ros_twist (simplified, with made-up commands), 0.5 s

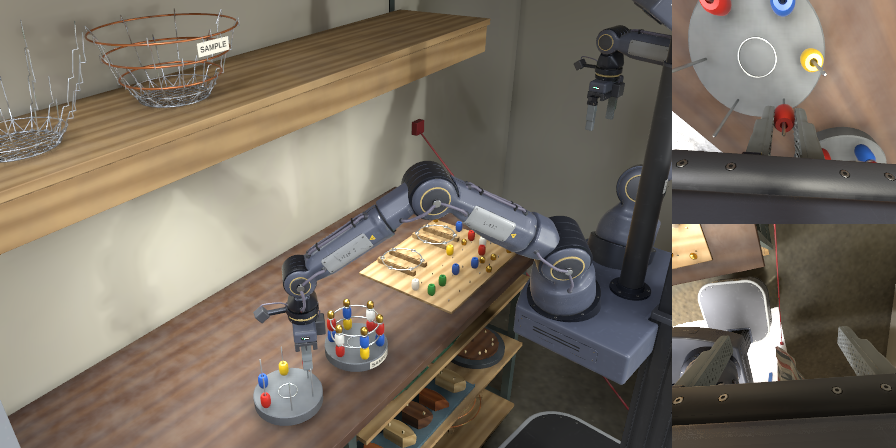R 279 -375 378, 0 0 -100, 0 -100 0, 110. L 393 652 80, 0 0 -100, 80 -60 0, 19. Base. Camera -429 1287 993, 65 -59 -48, -69 -73 -4

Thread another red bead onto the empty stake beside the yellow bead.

right_twist: {linear: {x: 0.000, y: 0.001, z: 0.000}, angular: {x: 0.00, y: 0.00, z: 0.00}}
right_gripper: {position: 0.110}
left_twist: {linear: {x: 0.000, y: 0.001, z: -0.048}, angular: {x: 0.00, y: 0.00, z: 0.00}}
left_gripper: {position: 0.036}
cmd_vel: {linear: {x: 0.000, y: 0.000}, angular: {z: 0.000}}
